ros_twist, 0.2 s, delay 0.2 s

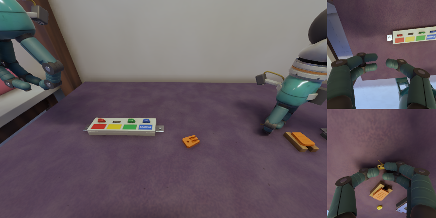R 441 -290 0, -1 1 -100, 61 -79 -1, 7, tips 0 -13 130, 12 13 131, -12 9 129. L 415 240 132, -1 0 -100, -18 -98 0, 16, tips 0 17 130, 12 -16 130, -12 -16 130. Base. Head 0 36. Camera 195 0 242, 81 0 -59, 0 -100 0

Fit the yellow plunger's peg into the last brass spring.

right_twist: {linear: {x: 0.001, y: 0.005, z: 0.000}, angular: {x: 0.00, y: 0.00, z: 0.00}}
right_gripper: {position: 0.000}
right_thumb: {thumb_x: 0.000, thumb_y: 0.000, thumb_z: 0.000}
right_index: {index_x: 0.000, index_y: 0.000, index_z: 0.000}
right_middle: {middle_x: 0.000, middle_y: 0.000, middle_z: 0.000}
left_twist: {linear: {x: 0.000, y: 0.000, z: 0.000}, angular: {x: 0.00, y: 0.00, z: 0.00}}
left_gripper: {position: 0.016}
left_thumb: {thumb_x: 0.000, thumb_y: 0.000, thumb_z: 0.000}
left_index: {index_x: 0.000, index_y: 0.000, index_z: 0.000}
left_middle: {middle_x: 0.000, middle_y: 0.000, middle_z: 0.000}
cmd_vel: {linear: {x: 0.000, y: 0.000}, angular: {z: 0.00}}
head: {pan: 0.00, tilt: 0.00}
